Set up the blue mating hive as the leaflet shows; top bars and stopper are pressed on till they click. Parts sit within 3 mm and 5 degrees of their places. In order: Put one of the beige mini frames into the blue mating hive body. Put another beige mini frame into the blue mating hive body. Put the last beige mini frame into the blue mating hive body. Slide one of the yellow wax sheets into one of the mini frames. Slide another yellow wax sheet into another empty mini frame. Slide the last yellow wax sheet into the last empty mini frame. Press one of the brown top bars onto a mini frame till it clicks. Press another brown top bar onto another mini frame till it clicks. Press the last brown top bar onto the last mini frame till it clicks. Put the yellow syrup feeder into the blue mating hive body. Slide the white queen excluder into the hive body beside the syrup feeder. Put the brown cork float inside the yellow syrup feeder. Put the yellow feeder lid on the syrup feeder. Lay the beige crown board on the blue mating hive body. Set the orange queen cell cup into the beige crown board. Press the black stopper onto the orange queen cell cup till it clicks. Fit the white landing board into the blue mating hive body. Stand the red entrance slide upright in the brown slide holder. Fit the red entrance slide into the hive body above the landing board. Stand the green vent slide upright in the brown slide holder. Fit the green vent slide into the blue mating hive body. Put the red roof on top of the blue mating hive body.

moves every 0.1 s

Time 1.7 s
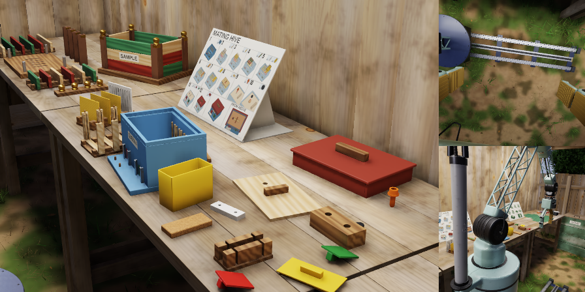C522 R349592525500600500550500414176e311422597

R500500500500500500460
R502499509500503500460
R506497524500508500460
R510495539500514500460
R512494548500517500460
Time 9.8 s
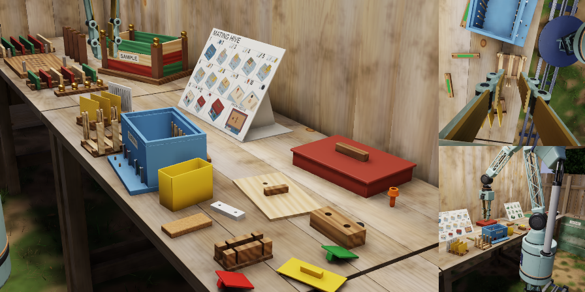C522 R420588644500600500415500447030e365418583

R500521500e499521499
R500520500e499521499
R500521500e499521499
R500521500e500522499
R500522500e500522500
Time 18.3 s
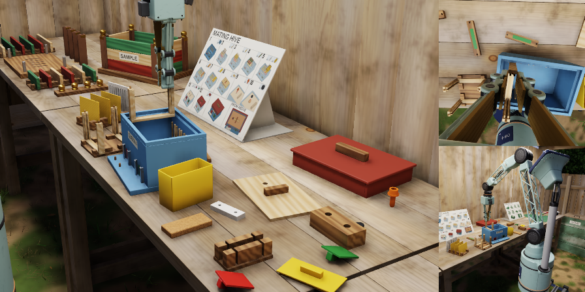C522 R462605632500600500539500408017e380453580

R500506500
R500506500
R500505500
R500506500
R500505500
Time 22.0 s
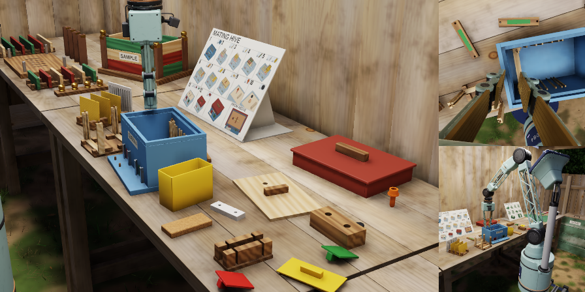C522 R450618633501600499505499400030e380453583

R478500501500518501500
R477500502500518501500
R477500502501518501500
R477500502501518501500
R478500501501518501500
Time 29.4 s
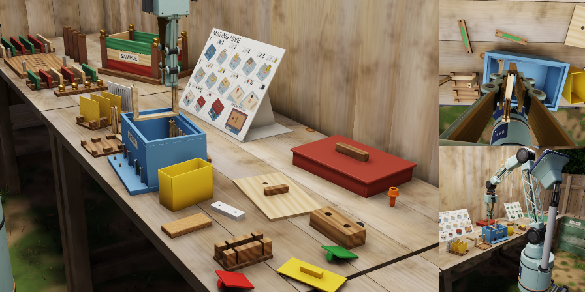C522 R465601623500600500539500408017e378452575

hold
R501502501
R501505501
R501506500
R500506500
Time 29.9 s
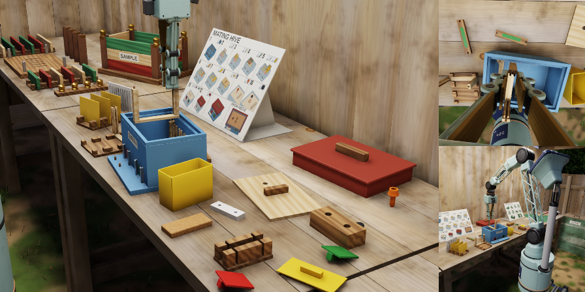C522 R465602623500600500539500408017e380452576

R500505500501499500500
R500506500
R500506500500500500500
R500506500
R500506500
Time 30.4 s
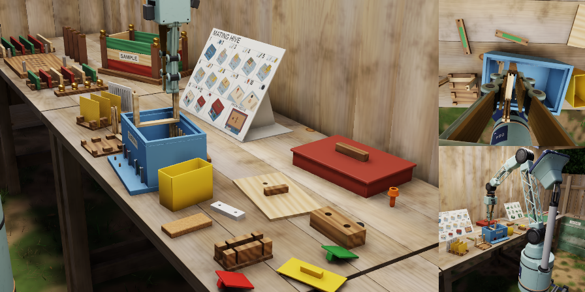C522 R465606623500600500539500408017e381453576

R500506500
R500506500
R500505500
R500505500
R500506500
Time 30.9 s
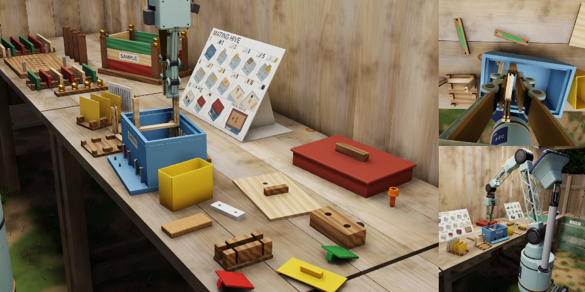C522 R465609623500600500539500408017e383453577

R500506500
R500505500
R500505500
R500505500
hold
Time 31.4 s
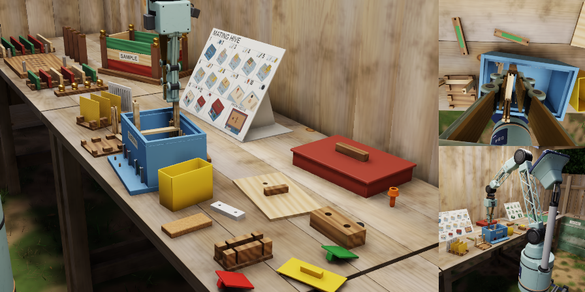C522 R465612623500600500539500408017e384454578

R499501500
hold
hold
R500510500
R500521500
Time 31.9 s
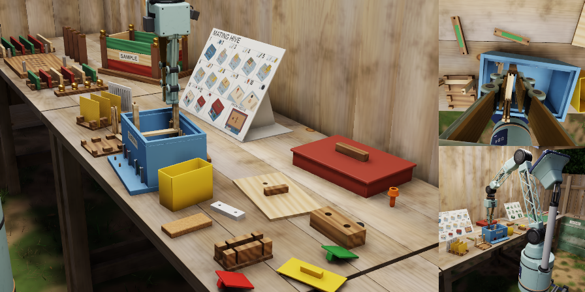C522 R465614623500600500539500408017e385454579

R501530500
R500530500
R500529500
R500526500
R500518500
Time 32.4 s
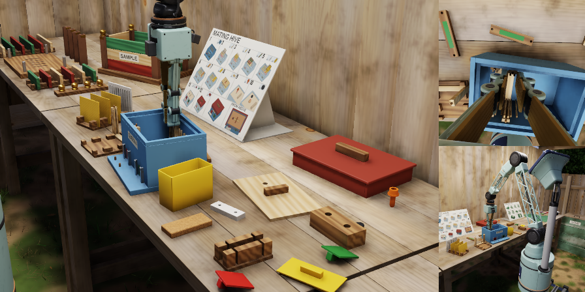C522 R465628623500600500539500408017e394458584

R500510500500500500510
R500503500500500500507
hold
hold
hold
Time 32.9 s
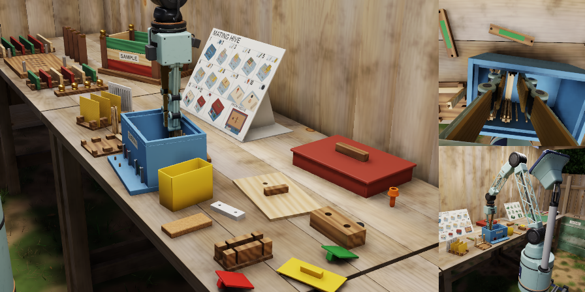C522 R465631623500600500539500408024e396459585

hold
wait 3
R499485500
R498470501500501500506
R493464504500507500500
R489473508500514500500
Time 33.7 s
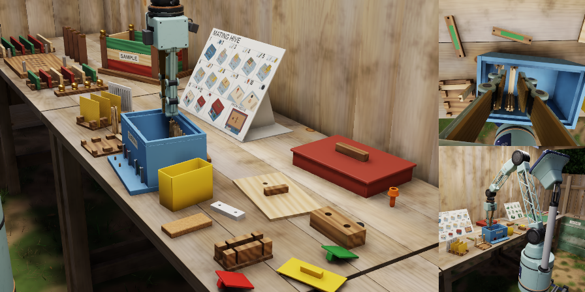C522 R464620624500600500533500406028e389456581

R486483511500518500500
R485491511500519500500
R485499512500519501500
R484501511500518501500
R484502511501518501500
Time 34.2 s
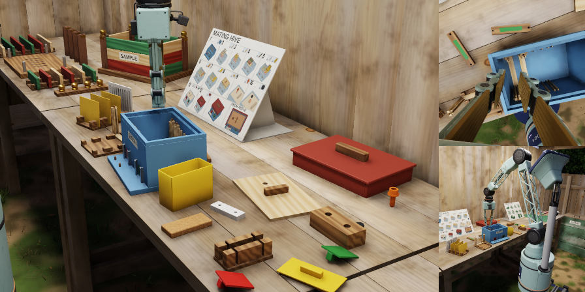C522 R457617630501600500503500400030e382454581

R484502511501519501500
R484501511501519501500
R484501512500518501500
R485501511500518501500
R485502511501519501500
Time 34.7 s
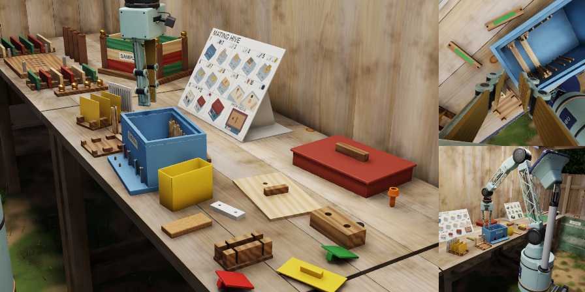C522 R448618636500600499466500406030e378453583

R484501511501519500500
R484501511501518500500
R484502511500518501500
R485501511501518501500
R485501512501519501500
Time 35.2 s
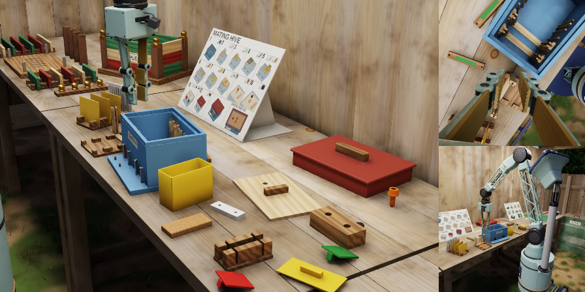C522 R440618641501600500439500421030e375453585

R484501511501519501500
R485503511500518501500
R485506510500517501500
R488512509501514501500
R492516506501509501500
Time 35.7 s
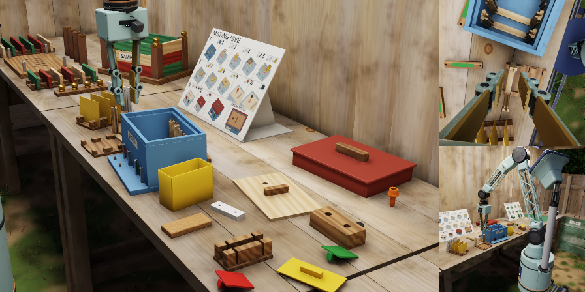C522 R432622647500600500416500445030e373453588

R496512503501504500500
hold
hold
hold
R500509500500500501500
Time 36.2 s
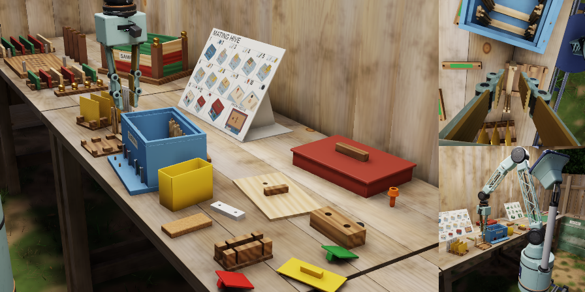C522 R432624648501600500415501447030e374453590

R501517500
R501521500
R500516499
R500510500
R500505501
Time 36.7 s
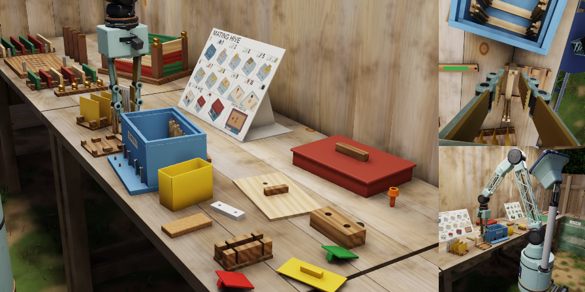C522 R432632648500600500415500447030e379456594

hold
hold
hold
R500500500500500500481
hold
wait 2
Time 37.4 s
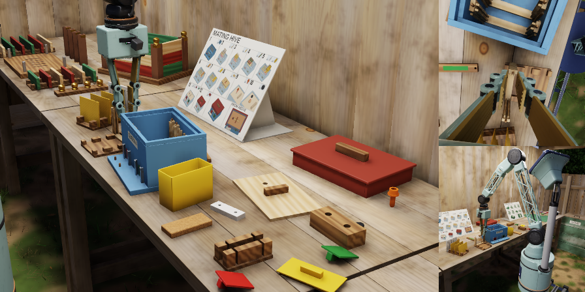C522 R432632648500600500415500447017e379456595

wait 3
R500500500500500500493
hold
hold
R500500500500500500504
hold
hold
R500485500
R500469500
R499454499
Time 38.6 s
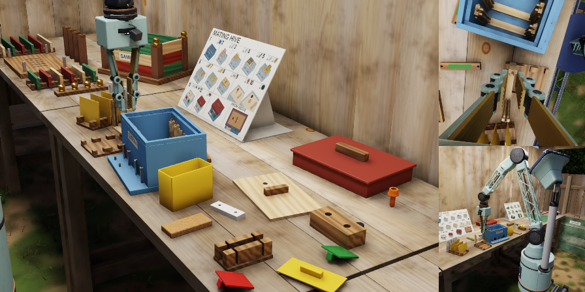C522 R432626648500600500415500447017e376454591

R501450500
R502446498499498500500
R505448496499495500500
R510458491499490501500
R515470487499485501500
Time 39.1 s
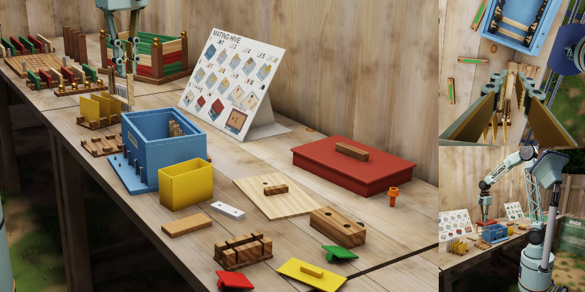C522 R433600646501600500419501441017e363449578

R518483485500482501500
R518491484500481500500
R519496484499481499500
R518498485499481499500
R517500485499481499500
